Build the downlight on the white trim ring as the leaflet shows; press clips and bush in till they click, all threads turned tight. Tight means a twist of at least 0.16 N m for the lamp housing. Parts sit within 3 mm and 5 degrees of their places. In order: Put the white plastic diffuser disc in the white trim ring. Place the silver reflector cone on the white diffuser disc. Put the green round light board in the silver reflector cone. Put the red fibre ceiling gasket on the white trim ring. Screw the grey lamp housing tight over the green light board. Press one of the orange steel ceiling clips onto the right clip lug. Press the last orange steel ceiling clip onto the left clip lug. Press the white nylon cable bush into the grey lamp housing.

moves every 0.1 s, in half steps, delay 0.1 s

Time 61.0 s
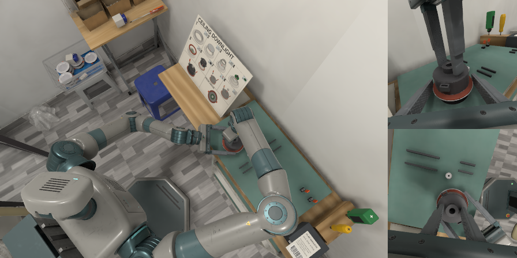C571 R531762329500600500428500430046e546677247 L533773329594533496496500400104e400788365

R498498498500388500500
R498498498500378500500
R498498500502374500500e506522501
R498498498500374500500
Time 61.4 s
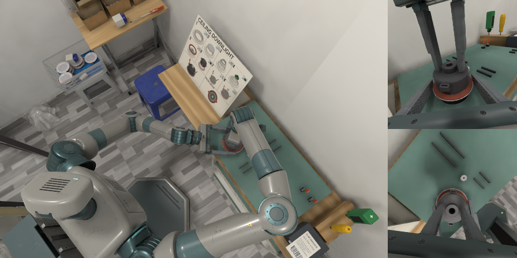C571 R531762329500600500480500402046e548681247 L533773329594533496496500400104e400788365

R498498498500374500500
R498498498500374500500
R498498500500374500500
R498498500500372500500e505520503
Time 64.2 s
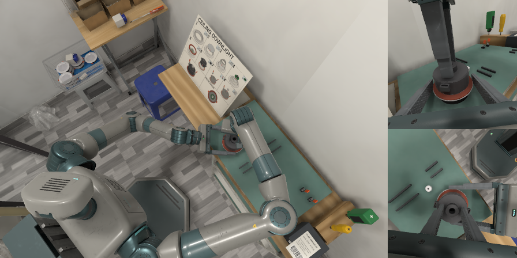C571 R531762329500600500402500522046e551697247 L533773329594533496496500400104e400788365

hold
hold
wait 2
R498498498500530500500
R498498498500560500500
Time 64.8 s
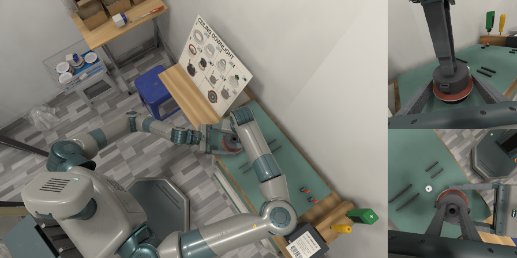C571 R531762329500600500403500523035e551697247 L533773329594533496496500400104e400788365

R498498498500594500500
R498498498500612500500
R498498498500622500500e497492507
R498498498500626500500
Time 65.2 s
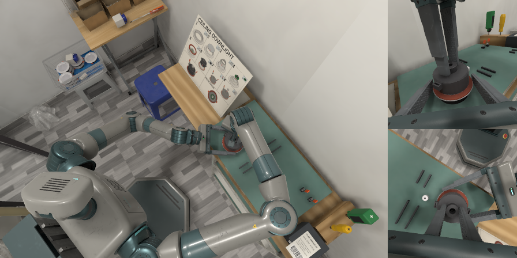C571 R531762329500600500428500570035e551696246 L533773329594533496496500400104e400788365

R498498498500626500500
R498498498500626500500e497488505
R498498498500626500500
R498498498498628500500
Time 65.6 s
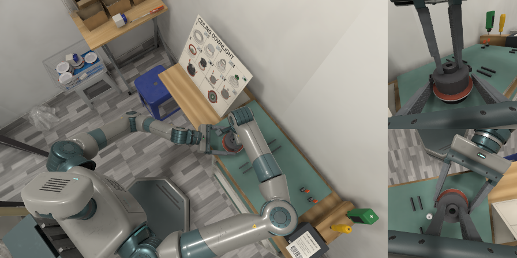C571 R531763329500600500495500600035e551693246 L533773329594533496495500400104e400788365

R498498498498628500500
R498498498500628500500e496486503
R498498498500626500500
R498498498500626500500
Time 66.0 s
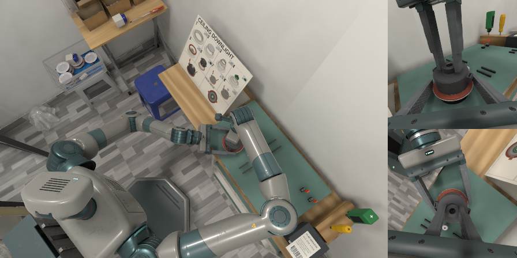C571 R531763329500600500565500576035e550691246 L533773329594533496495500400104e400788365

R498498498500626502500
R498498498500628502500e496486503
R498498498500628502500
R496498499500628500500
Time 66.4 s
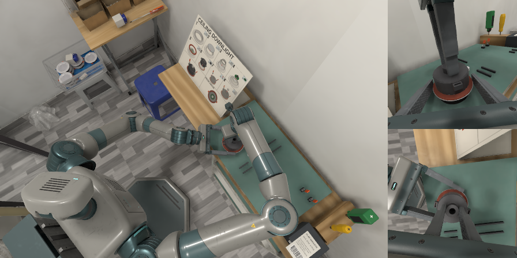C571 R532763329500600500599500511035e550688246 L533773329594533496495500400104e400788365

R496498499500626500500
R496498499500626500500
R496498499500626500500e494482503
R496498499500628500500
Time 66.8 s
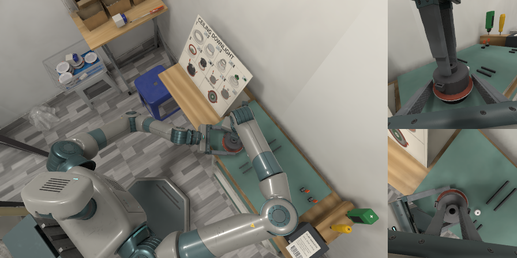C571 R532763329500600500574500433035e549686247 L533773329594532496495500400104e400788365

R496498499500628500500
R496498499500628500500
R496498499500626500500e493482505
R496498499500626500500
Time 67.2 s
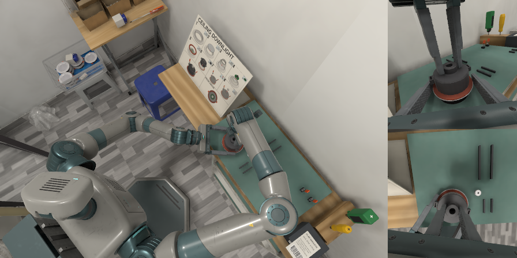C571 R532763329500600500517500401035e548683247 L533773329595532496495501400104e400788365

R496498501500626500500
R496498501502626500500
R498498500502614500500
R498498498502598500511e493482505
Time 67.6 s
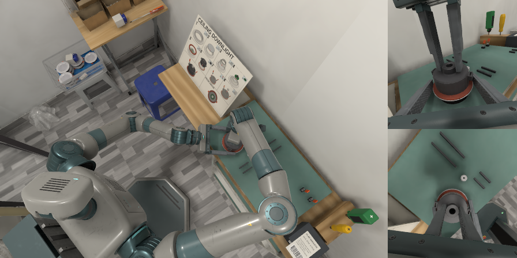C571 R531763329500600500445500416035e547679247 L533773329595532496496500400104e400788365

R498498498500564500500
R498498498500528500500
R498498500500482500500
R498498500500444500500
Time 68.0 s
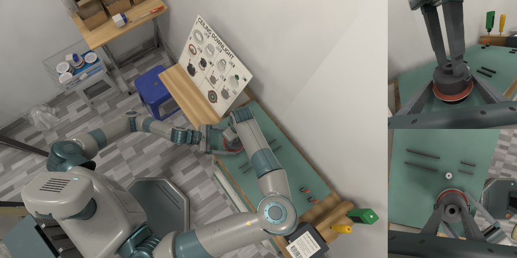C571 R531763329500600500422500438046e546677247 L533773329594533496496500400104e400788365

R498498498500410500500
R498498498500390500500
R498498498500378500500
R498496500500374500500e506522501
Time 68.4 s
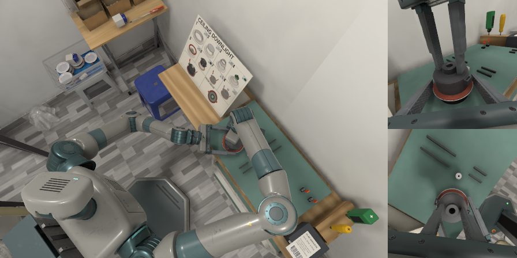C571 R531763329500600500470500405046e548681247 L533773329594533496496500400104e400788365

R498498498500374500500
R498498500502374500500
R498498498500374500500
R498498498500374500500e505520503
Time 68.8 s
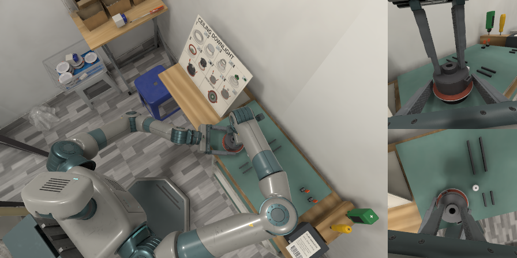C571 R531763329500600500543500410046e549685246 L533773329594533496496500400104e400788365

R498498498500374500500
R498498500500374500500
R498498498500374500500
R498498500502376500500e503516504
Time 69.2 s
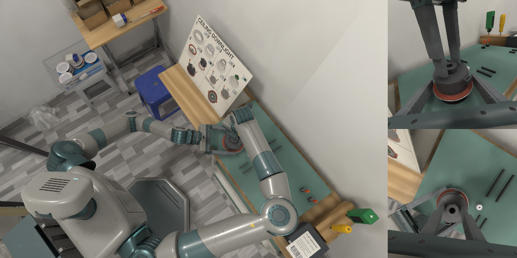C571 R531763329500600500593500463046e550688247 L533773329594533496496500400104e400788365

R498498498500376500500
R498498498500374500500
R498498498500374500500
R498498500500374500500
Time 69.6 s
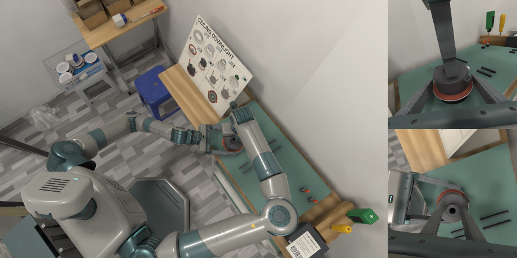C571 R531763329500600500596500527046e550690247 L533773329594533496496500400104e400788365

R498498500500374500500e501514506
R496498499500374500500
R496498501500374500500
R498498498500374500500
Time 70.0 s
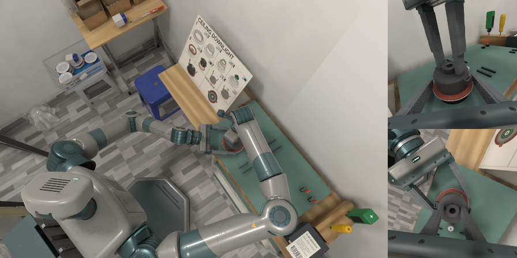C571 R531763329500600500552500585046e551692247 L533773329594533496496500400104e400788365

R498498498500374500500
R498498498500374500500e501512504
R498498500500374500500
R498498500500374500500
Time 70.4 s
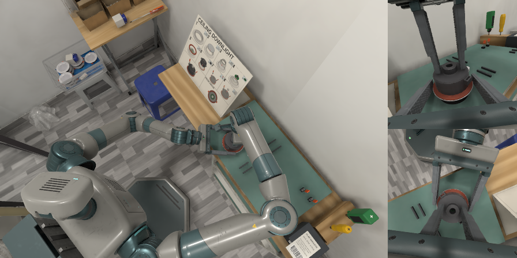C571 R532763329500600500471500596046e551695247 L533773329594533496496500400104e400788365

R498498500500374500500
R498498498500376500500
R498498498500388500500e500508502
R496498499500404500500
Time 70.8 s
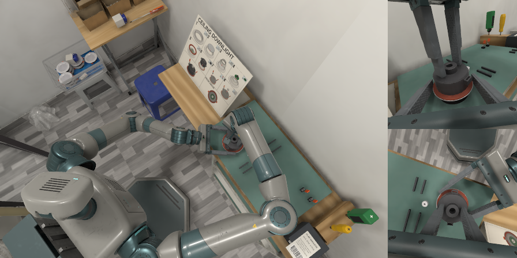C571 R532763329500600500415500553046e551697247 L533773329594533496496500400104e400788365

R496496501502436500500
hold
R498498500
R498498498500498498482
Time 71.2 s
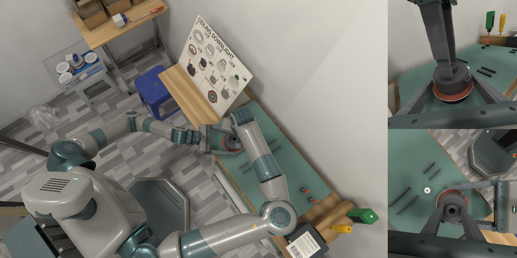C571 R531763329500600501404500527046e552697246 L533773329594533496496500400104e400788365

hold
hold
hold
hold
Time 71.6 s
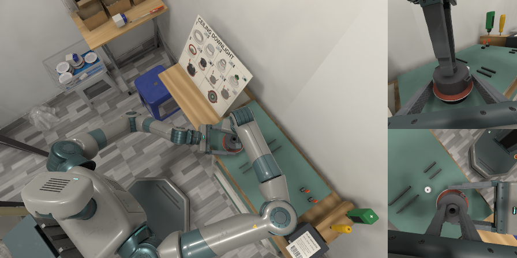C571 R531763329500600501404500527035e551697246 L533773329594533496496500400104e400788365

R498498498500500500504
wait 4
R498498498500530500500
R498498498498560500500
R498498498498592500500
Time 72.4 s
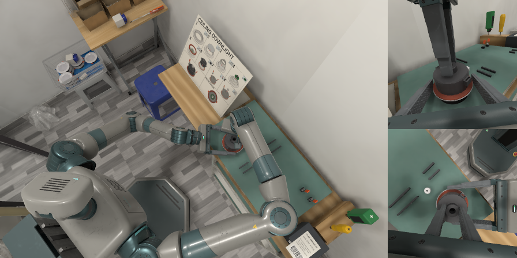C571 R531763329500600501411500546035e552697246 L533773329594533496495500400104e400788365

R498498498498610500500e497492507
R498498498500622500500
R498498498500626500500
R498500498500626500500e497488505
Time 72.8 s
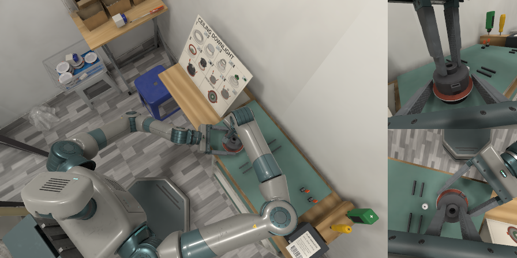C571 R531763329500600501454500589035e551695246 L533773329594533496495500400104e400788365

R498498498498626500500
R498498498498626500500
R498498498498626500500
R498498498498626500500
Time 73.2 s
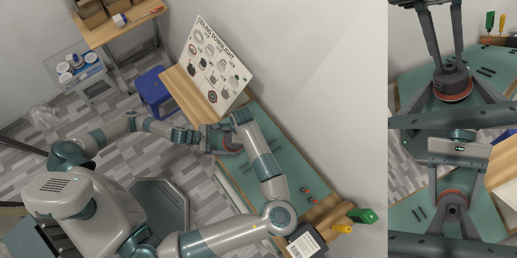C571 R532763329500600500536500593035e551693246 L533773329594533496495500400104e400788365

R498498498498626500500e495486507
R498498498498626500500
R498498498500626500500
R496498499500626500500
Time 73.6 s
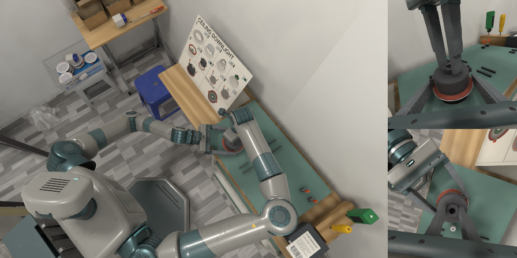C571 R532763329500600500590500544035e550691247 L533773329594533496495500400104e400788365

R498498498500626500500e496486503
R496498499500626502500
R496498499500626502500
R496498499500626500500
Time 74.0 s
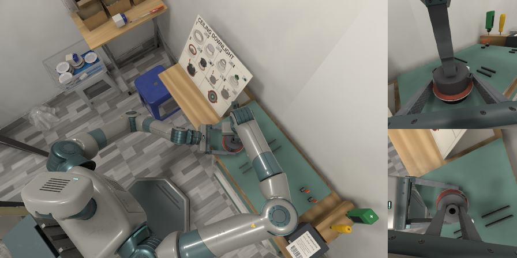C571 R532763329500600500596500471035e550688246 L533773329594533496495500400104e400788365

R498498498500626500500e495486505
R498498498500626500500
R498498498500626502500
R498498498500626500500
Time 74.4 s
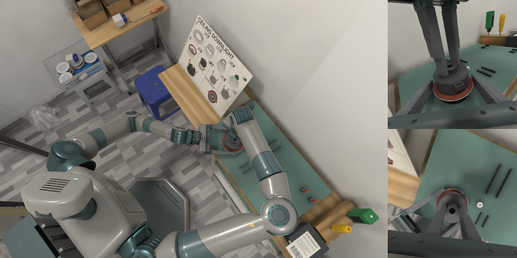C571 R532763329500600500550500414035e549685247 L533773329594533496495501400104e400788365

R496498499500626500500e494482503
R496498501500626500500
R496498501500626500500
R496498501500624500500
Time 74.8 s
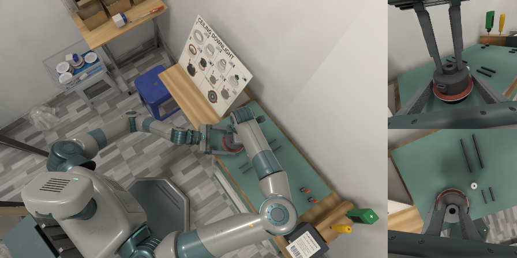C571 R531763329500600500479500402035e548682247 L533773329595532496495500400104e400788365

R498498498502624500500e493480505
R498498498502614500500
R498498498500598500500
R498498498500566500500
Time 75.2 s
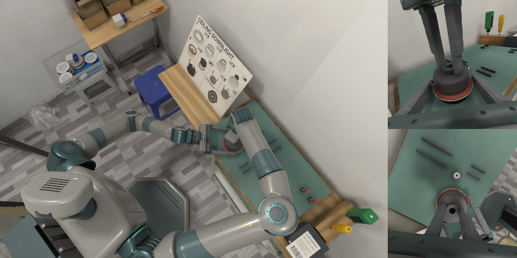C571 R531763329500600501425500434035e547679247 L533773329594533495495500400104e400787366

hold
hold
hold
hold
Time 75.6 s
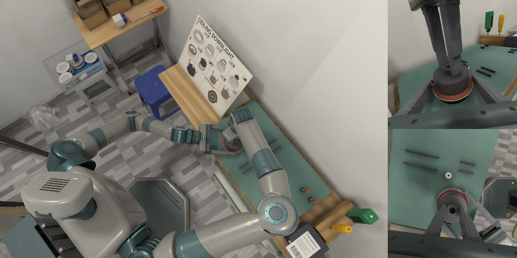C571 R531763329500600501420500441035e547678247 L533773329594533495495500400104e400787366

R498498498500502500511
hold
hold
hold
hold
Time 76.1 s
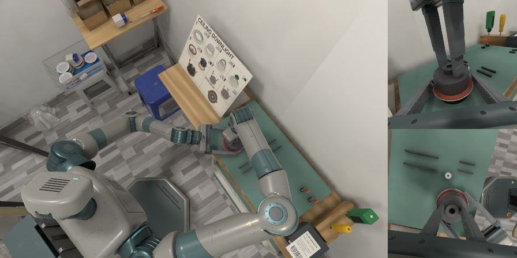C571 R531763329500600501419500441046e547678247 L533773329594533496496500400104e400788365

hold
R498494500
R500478498
R503458495
R525450478500494500500
R546452460500484500497
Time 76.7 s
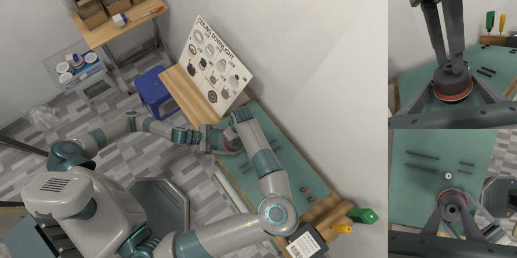C571 R532759329500600501419500441046e547676245 L533773329594533496496500400104e400788365

R557468454500456500500
R555480454500428500496
R554490457500408498500e516520461
R555494454500400498497e515520457
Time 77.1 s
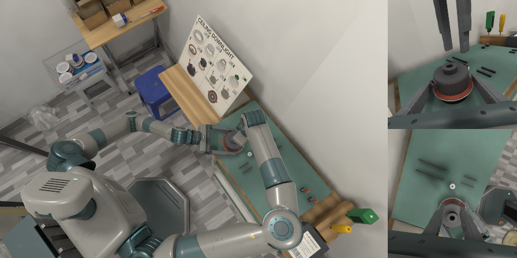C571 R541754322499600501439500421040e550678236 L533773329594533496496500400104e400788365

R564496447500398498500
R573496439500398500500
R581498436500398500500
R584498433500398498500
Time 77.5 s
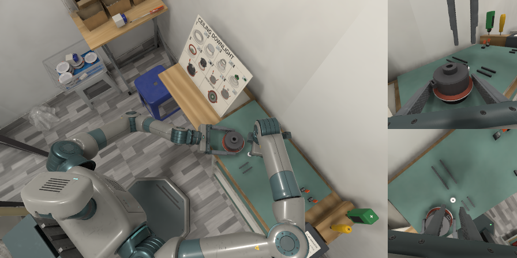C571 R553754313499600501495501400037e553682226 L533773329594533496496500400104e400788365

R582498434500398498500
R584496433500398498500
R582498432500398498500e507522454
R582498432500398498500e503516459
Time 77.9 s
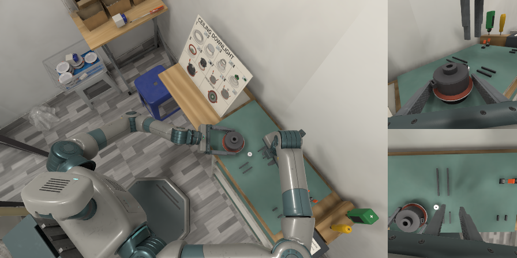C571 R568754301499600500552501415037e554687216 L533773329594533496496500400104e400788365

R582498434500398498500
R582496434500398500500
R582498434500398500500
R581498436500398498500
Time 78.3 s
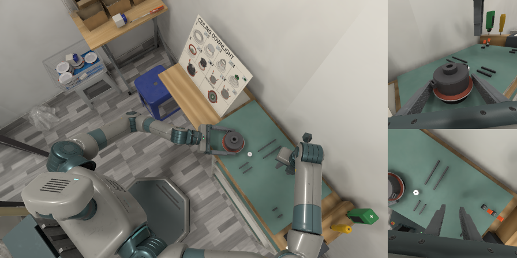C571 R583754290499600500591501460037e555690209 L533773329594533496496500400104e400788365

R573500441500398498500
R563502449500398498500
R552504457500398498500e501508492
R546508460500404498500
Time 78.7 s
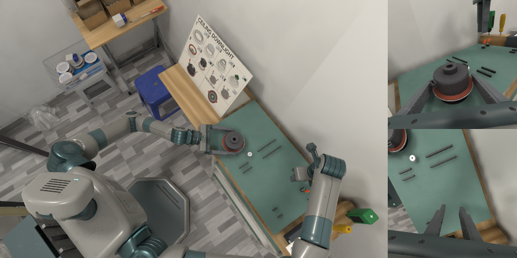C571 R595754280499600500598501519037e555693205 L533773329594533496496500400104e400788365

R548520460500432498500
R552532457500464498500
R541540467
R525536480
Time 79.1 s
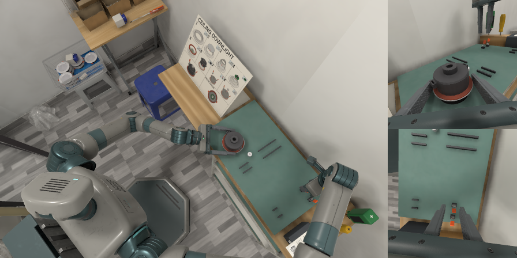C571 R604758273500600500585500553037e555695203 L533773329594533496496500400104e400788365

R509522492
hold
hold
R496498499500500500500
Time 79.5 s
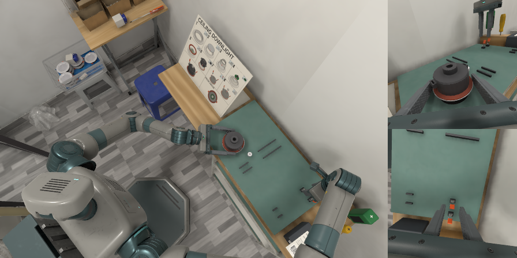C571 R607763272500600500584500554037e555697203 L533773329594533496496500400104e400788365

hold
hold
R496516503
R495536505
R495554505
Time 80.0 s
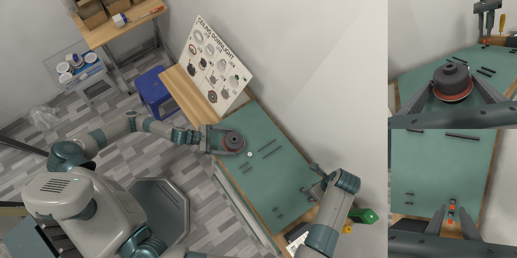C571 R607767272500600500584500554037e556698203 L533773329594533496496500400104e400788365

R494558501
R496550501
R496534499
R496518501
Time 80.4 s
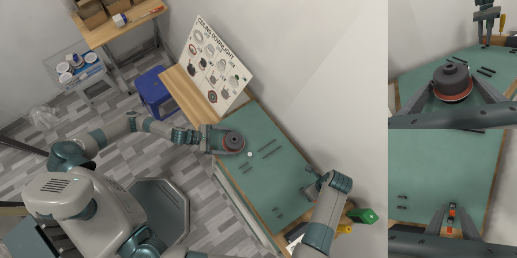C571 R606775272500600500584500554037e556702203 L533773329594533496496500400104e400788365

hold
hold
R498496498500500500462
hold
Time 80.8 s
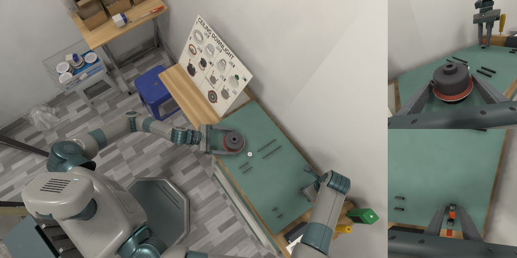C571 R606776272500600500584500554033e556702203 L533773329594533496496500400104e400788365

hold
hold
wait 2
R496476501
R494452501
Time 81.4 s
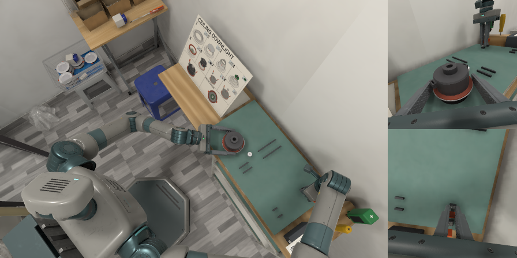C571 R606774272500600500584500554014e556702203 L533773329594533496496500400104e400788365

R485418509
R472398517e496454511
R447398535
R425412549498500500500
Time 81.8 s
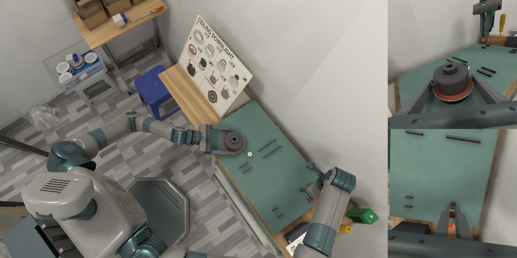C571 R601759276500600500584500554014e555695203 L533773329594533496496500400104e400788365

R407440562
R396464568498500500500
R390484571498500500500
R386492573e499482543
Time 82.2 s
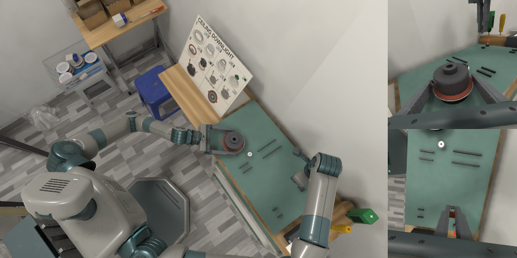C571 R584753287501600499584500554014e555691207 L533773329594533496496500400104e400788365

R387496575498500500500
R387496575
R387498575
R386498573
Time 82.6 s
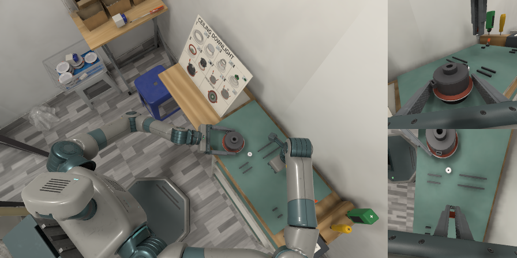C571 R567753299501600498584500554014e555688216 L533773329594533496496500400104e400788365

R386500573500500500500
R388500573e491484579
R394504570498500500500
R405508562
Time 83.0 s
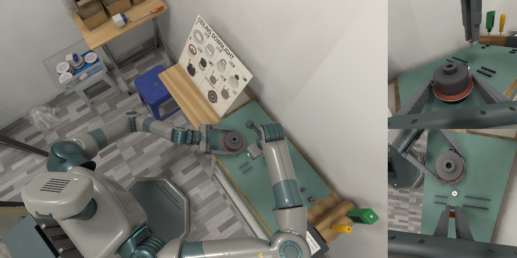C571 R547753313501600497584501554014e553685228 L533773329594533496496500400104e400788365

R427516547
R450520530
R474520514
R487518506
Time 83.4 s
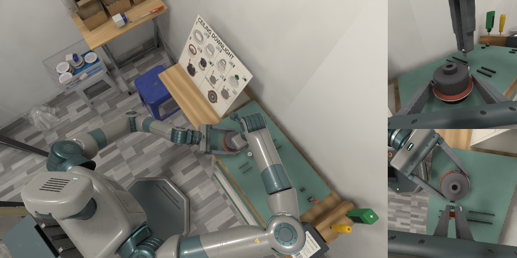C571 R539757318501600497584501554014e552686236 L533773329594533496496500400104e400788365

R494512501
hold
hold
hold
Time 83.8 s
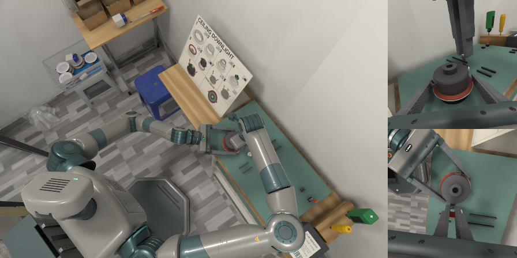C571 R539758318501600497584501554014e552687237 L533773329594533496496500400104e400788365

R498504500502500502500
R498510500504500501500
R500514498504500501500
R500512498
R498510500
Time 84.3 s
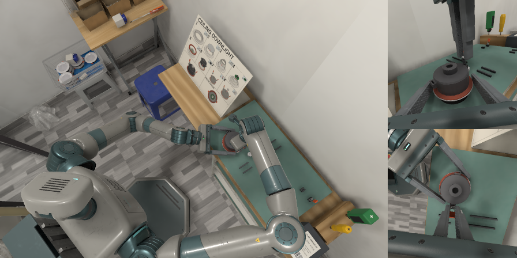C571 R539761318500600499584501554014e553689235 L533773329594533496496500400104e400788365

R496508501
hold
hold
R498498500
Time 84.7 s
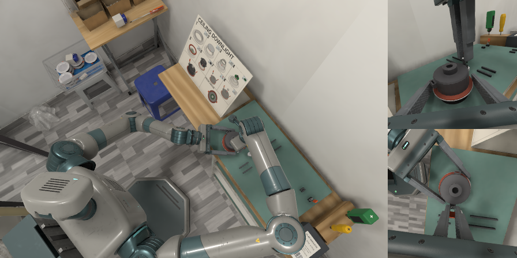C571 R539761318500600499584500554014e553689235 L533773329594533496496500400104e400788365

R498490500
R498484500
R496482501
R496488499
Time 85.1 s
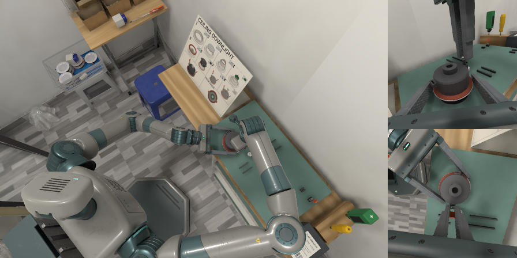C571 R539759318500600499584501554014e553688235 L533773329594533496496500400104e400788365

R496498499
hold
hold
hold
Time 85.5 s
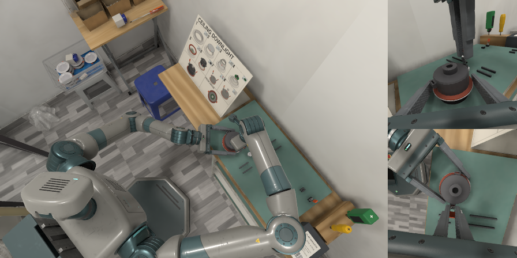C571 R539759318500600499584501554014e553688235 L533773329594533496496500400104e400788365

hold
R498502500
R498508500
R498512500
R498510500
R498506500
